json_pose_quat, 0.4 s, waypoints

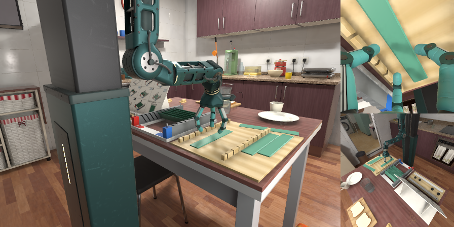R 368 5 54, 0 0 -100, -86 -51 0, 69, tips 0 -43 153, 37 21 152, -37 21 153. Base. Camera -252 -448 322, 64 73 -26, 75 -66 -2
{"arm": {"position": [0.368, 0.005, 0.054], "rotation": [0.002, -0.869, 0.495, 0.001], "gripper": 0.069, "thumb": [0.000, -0.043, 0.153], "index": [0.037, 0.021, 0.152], "middle": [-0.037, 0.021, 0.153]}, "base": [0.000, 0.000, 0.000]}

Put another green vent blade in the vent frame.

{"arm": {"position": [0.368, 0.005, 0.022], "rotation": [0.001, -0.869, 0.494, 0.000]}}
